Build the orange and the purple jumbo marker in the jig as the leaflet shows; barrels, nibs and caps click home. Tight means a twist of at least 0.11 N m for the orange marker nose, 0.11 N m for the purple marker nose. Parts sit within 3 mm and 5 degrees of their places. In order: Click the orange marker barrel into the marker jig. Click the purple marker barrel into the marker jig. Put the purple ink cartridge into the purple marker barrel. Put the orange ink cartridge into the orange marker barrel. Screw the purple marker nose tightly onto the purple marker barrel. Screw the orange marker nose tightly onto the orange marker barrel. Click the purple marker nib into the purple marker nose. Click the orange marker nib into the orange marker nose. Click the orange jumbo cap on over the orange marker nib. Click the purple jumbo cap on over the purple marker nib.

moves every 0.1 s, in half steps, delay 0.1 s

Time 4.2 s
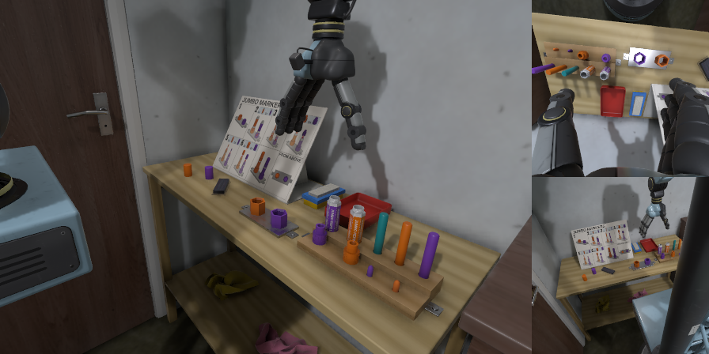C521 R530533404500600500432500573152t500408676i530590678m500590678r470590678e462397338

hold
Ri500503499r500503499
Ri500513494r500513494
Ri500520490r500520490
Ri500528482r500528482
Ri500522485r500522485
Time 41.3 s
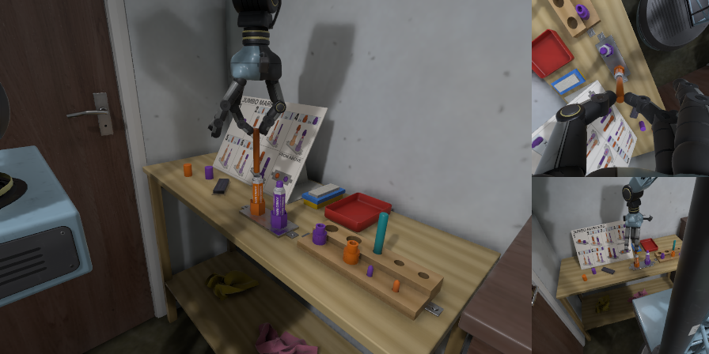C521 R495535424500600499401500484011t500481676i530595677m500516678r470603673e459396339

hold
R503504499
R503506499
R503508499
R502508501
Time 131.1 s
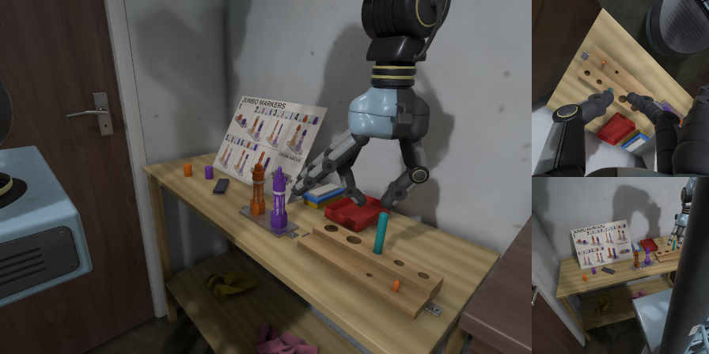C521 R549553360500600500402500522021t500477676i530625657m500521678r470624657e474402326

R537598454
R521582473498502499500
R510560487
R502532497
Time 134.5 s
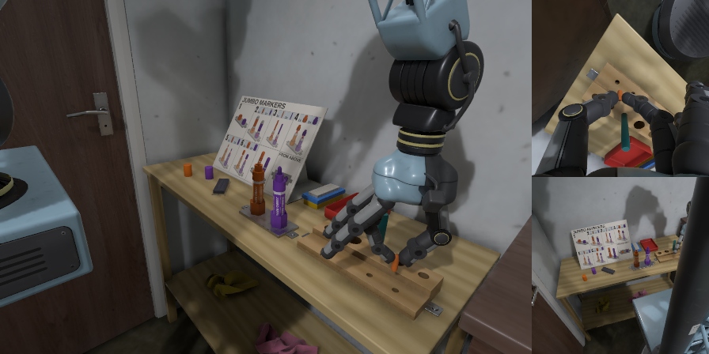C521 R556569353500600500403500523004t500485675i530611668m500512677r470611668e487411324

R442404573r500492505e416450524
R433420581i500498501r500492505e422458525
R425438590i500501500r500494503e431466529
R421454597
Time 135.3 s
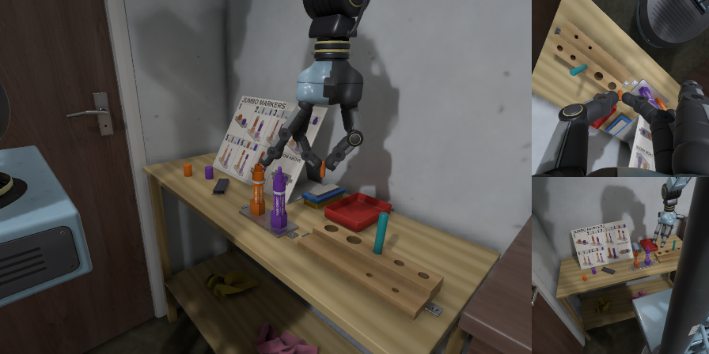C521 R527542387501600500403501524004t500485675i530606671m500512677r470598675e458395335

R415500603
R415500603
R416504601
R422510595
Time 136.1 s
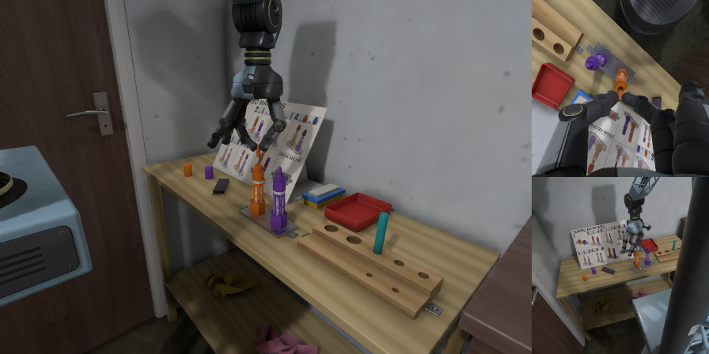C521 R496546424501600499403501524004t500485675i530607671m500512677r470595676e454397351

hold
hold
hold
hold
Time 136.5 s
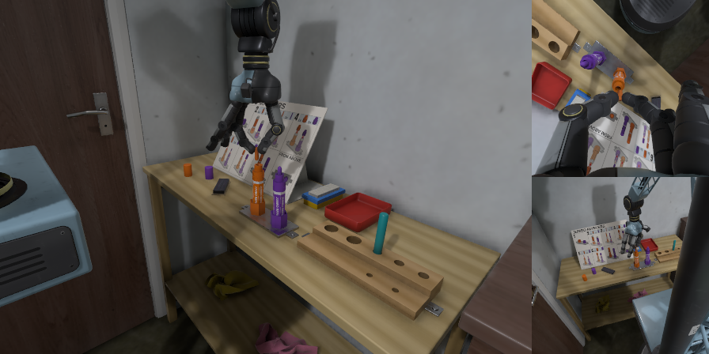C521 R496547424500600500403500524004t500485675i530607671m500512677r470595676e455397352

R503502499501500503500t500515493m500476489r500501500
R506506501t500521490m500469483
R507508500t500522489m500468482
R505508499499500502500m500467482r500499500
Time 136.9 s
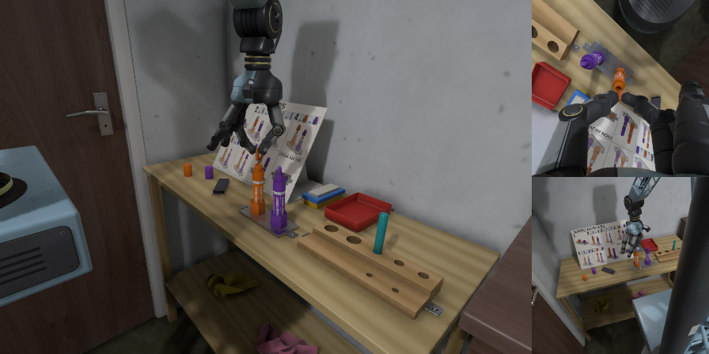C521 R496547424499600500403499524003t500485675i530607671m500512677r470596676e456398352

R503508499
R503510499499500502500
R502510501
R500512500
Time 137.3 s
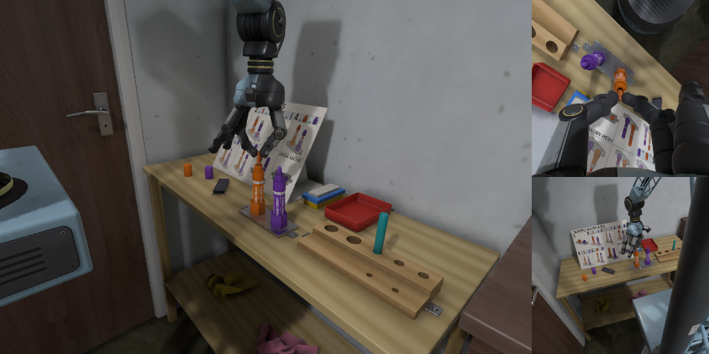C521 R497549424498600499403498524003t500485675i530607671m500511677r470594676e458399353

R500514500
R500514500
R500514500
R500514500
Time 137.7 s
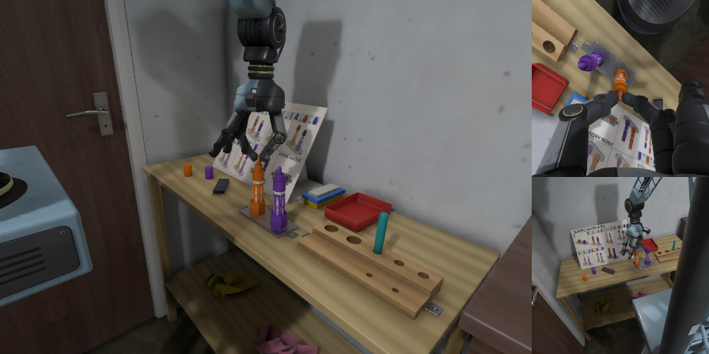C521 R497552424498600499403498524003t500485675i530607671m500511677r470594676e460400354

R500512500
R500512500
R500514500
R501516498
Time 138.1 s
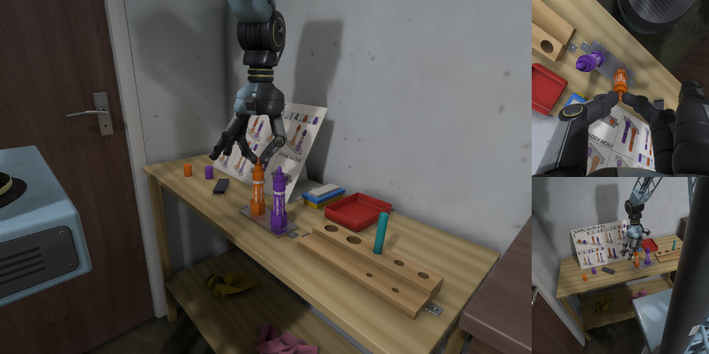C521 R497553424498600499403498524003t500486675i530607671m500512677r470594676e460400355

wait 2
R501510498
R499506497
R501502498
R501500498
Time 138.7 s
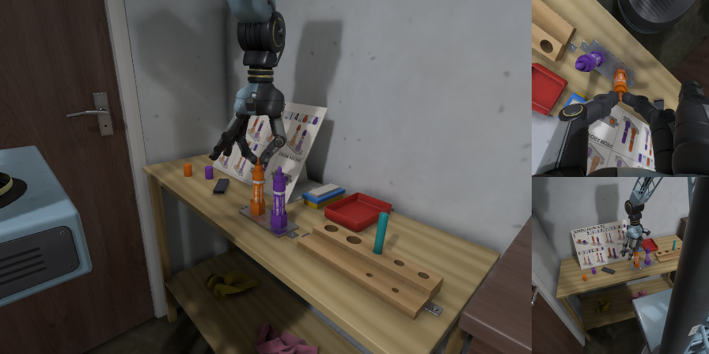C521 R497554424498600500403498524003t500486675i530607671m500512677r470594676e460400355

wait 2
R498500499t500511496i500501500m500482492
Rt500500499m500499500
Rt500499500m500501500
R501500498
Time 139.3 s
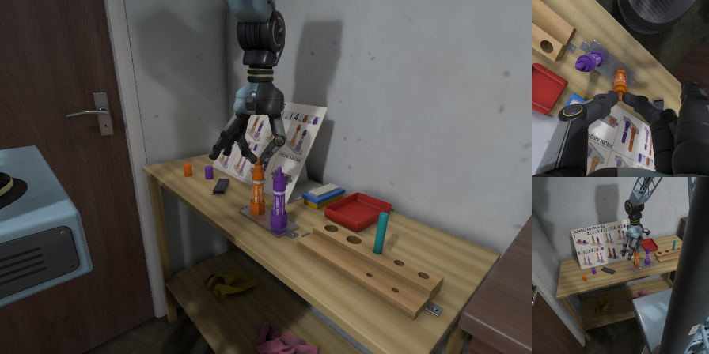C521 R497553424498600499403498524005t500484675i530607671m500513678r470594676e460400355

R501496498t500500499i500498501
R501490498t500499500i500500501m500500499
R500472500t500495500i500501500m500504500r500502499
R496458507t500491501i500510493m500511500r500515492
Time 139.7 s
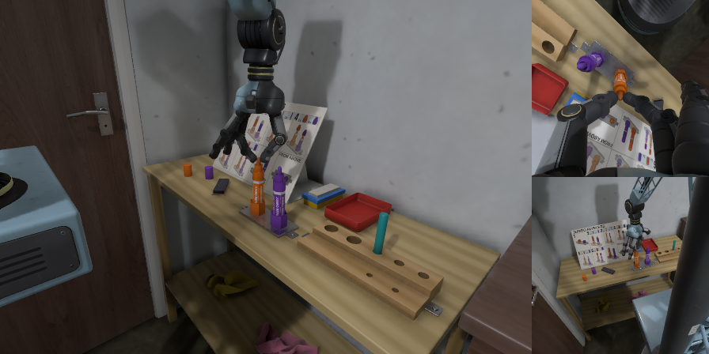C521 R497552424498600499403498524007t500484675i530607671m500514678r470594676e460400354

R475458529t500487501m500513501r500517491
R450472556t500486500i500508494m500513500r500517490
R427486582t500490500i500509493r500515489
R414496593i500509492r500513490
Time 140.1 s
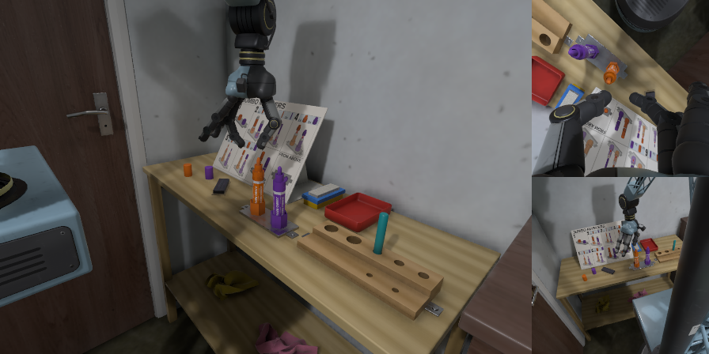C521 R490544432498600499403498524033t500471676i530616665m500527678r470612667e455398354

R410500600r500510492
R409500601i500504496
R409500601503498499500i500505496r500503498
R409500601
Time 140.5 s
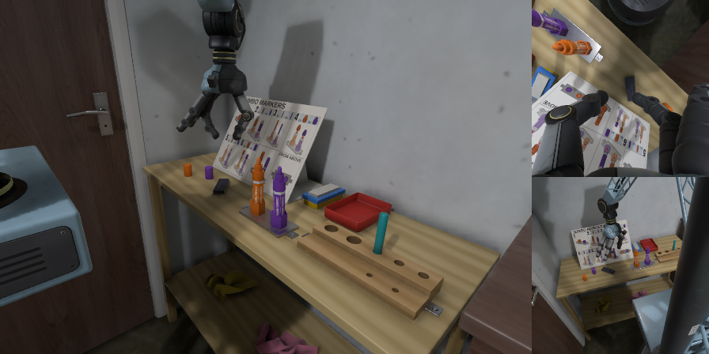C521 R471544452498600499403498524040t500467676i530620661m500530678r470623658e452400365

R408504599r500501499
R410510600
R411522598501500498500
R412534596
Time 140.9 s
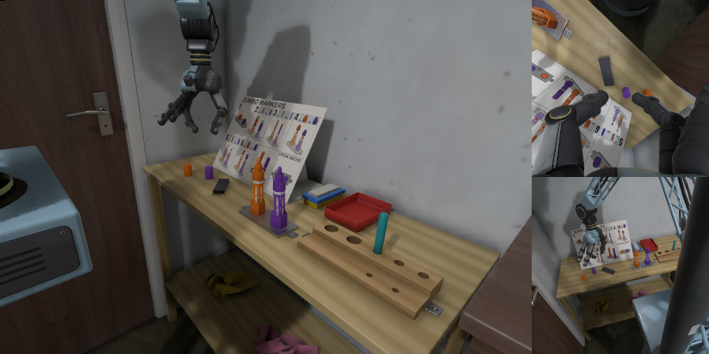C521 R452546473499600499403499523040t500467676i530625657m500530678r470624657e449406379

R416552589e475550588
R425570581e475556588
R443590564
R459602545
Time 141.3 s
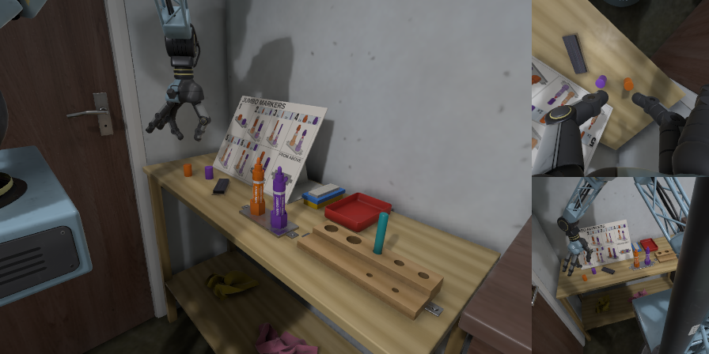C521 R435558491499600499403500523040t500467676i530625657m500530678r470625657e444417398

R481592524
R492568509
R500534500
hold
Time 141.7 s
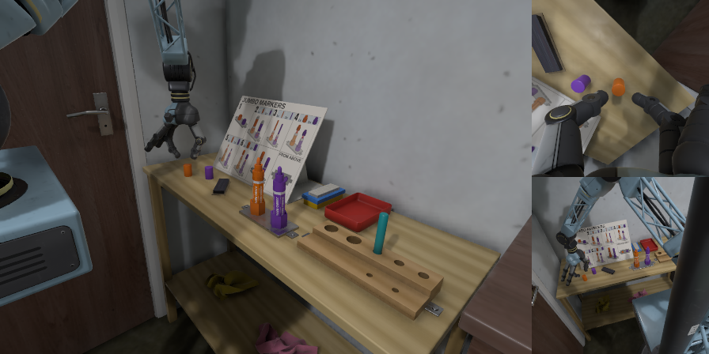C521 R430574496499600499403500523040t500467676i530625657m500530678r470625657e443428410

hold
hold
hold
R503510499
R504520500
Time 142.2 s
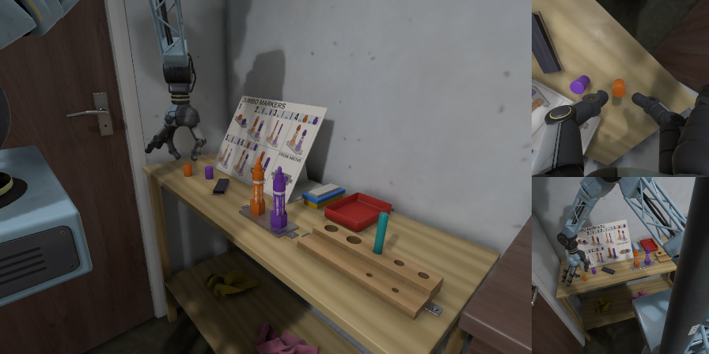C521 R430575496499600500403499523040t500467676i530625657m500530678r470625657e443428410

R504532500
R502536501
R500534500
R500526500
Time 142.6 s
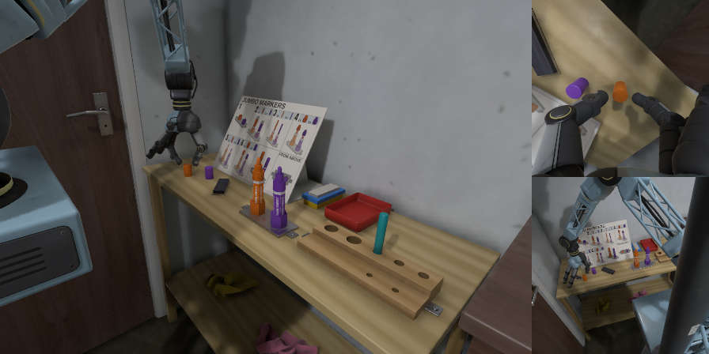C521 R431581496499600500403499523040t500467676i530625657m500530678r470625657e444431413

R500514500
hold
hold
hold
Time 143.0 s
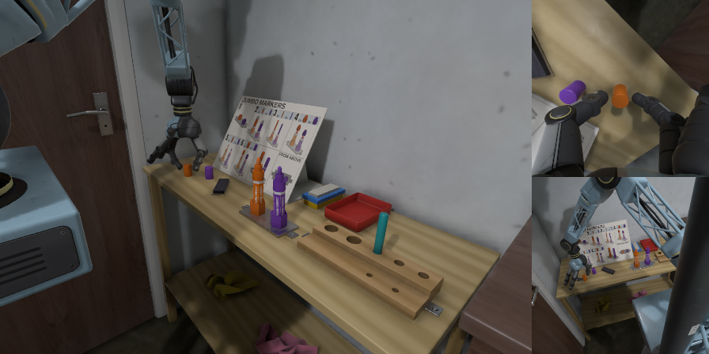C521 R431584496499600500403499523040t500467676i530625657m500530678r470625657e444433415

Rt500503500m500497500
Rt500504500m500496500
Rm500496500
Rt500504500m500496500
Rt500504500m500496500
Rt500504500m500496500
Rt500504500m500496500
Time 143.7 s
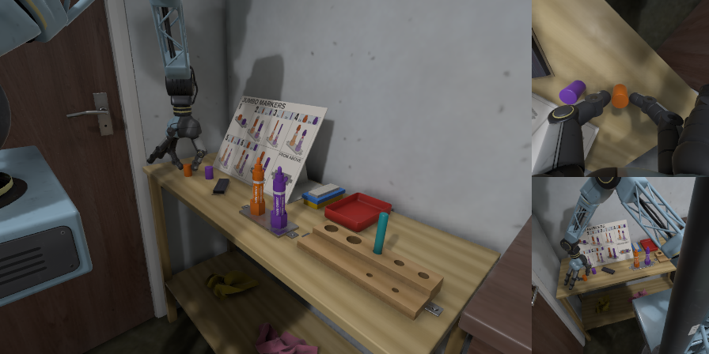C521 R431584496499600500403499523030t500472675i530625657m500525678r470625657e444433415

Rt500504500m500496500
Rt500505499i500499501m500491498r500499501
Rt500519493i500495504m500471487r500495504
Rt500531485i500493506m500453473r500493506
Rt500535481i500493506m500449467r500492506
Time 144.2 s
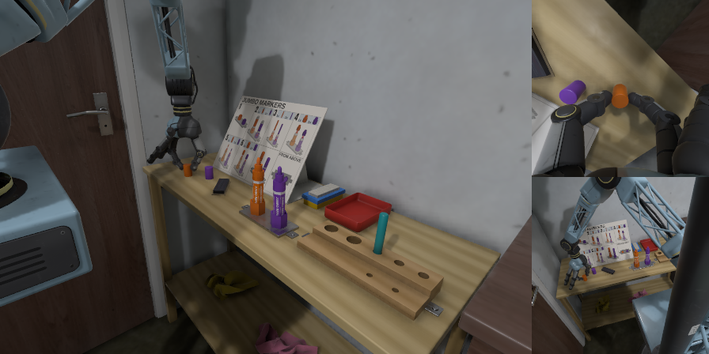C521 R431584496499600500403499523023t500475676i530624658m500521678r470624658e444433415

R501488498t500536481i500492506m500449467r500492506
R502468497t500535482i500492506r500492506
R510440487t500534483i500492506m500448467r500492505
R525414471i500492505r500492505
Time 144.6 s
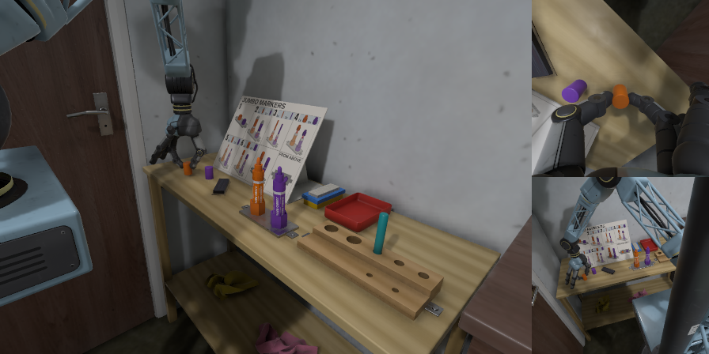C521 R431582496499600500403499523020t500477674i530614665m500521677r470614665e444432413

R540400454i500492505r500492505
R547396445i500492505r500492504
R554402437i500492505r500492504
R563408430r500493504
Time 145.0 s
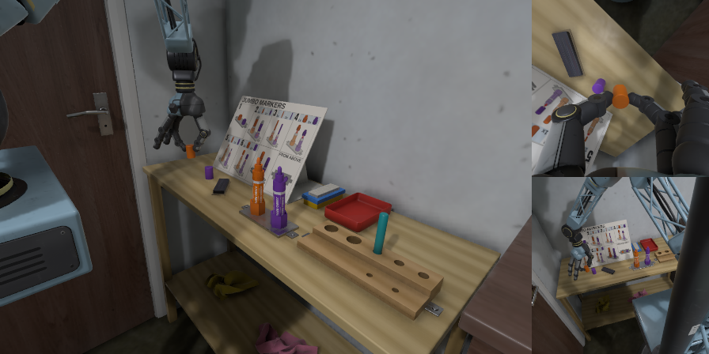C521 R438562488500600501403499523020t500477674i530605671m500521677r470605671e446418399

R571420421
R577434415i500499500r500496503
R582452410r500495502
R586468407
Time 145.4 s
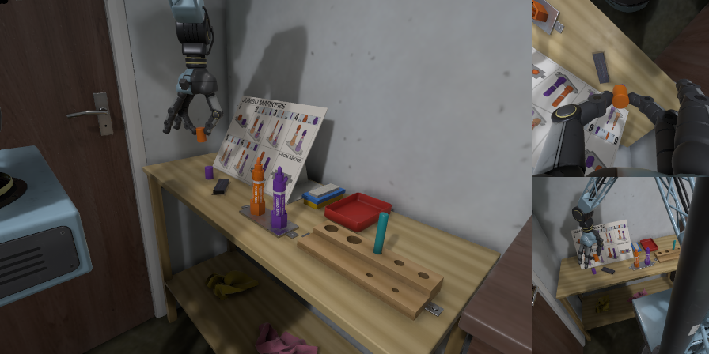C521 R453546472500600501403499523020t500477674i530599675m500521677r470598675e448406380

R588482404i500497501
R589494402
R589500402
R588500404i500497501
